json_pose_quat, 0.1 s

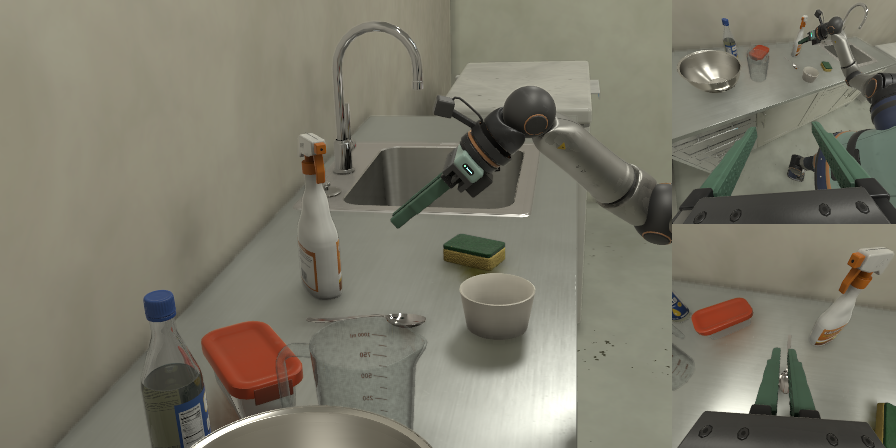R 370 -654 1096, 57 -51 -65, -67 -75 0, 10. L 333 42 1248, 8 -79 -61, -92 -29 25, 80. Camera 954 246 1499, -44 -83 -36, -87 49 -7
{"right": {"position": [0.370, -0.654, 1.096], "rotation": [0.151, 0.849, -0.323, 0.391], "gripper": 0.010}, "left": {"position": [0.333, 0.042, 1.248], "rotation": [0.346, 0.754, -0.484, 0.277], "gripper": 0.080}}

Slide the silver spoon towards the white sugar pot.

{"right": {"position": [0.383, -0.694, 1.047], "rotation": [0.176, 0.826, -0.373, 0.385], "gripper": 0.006}}
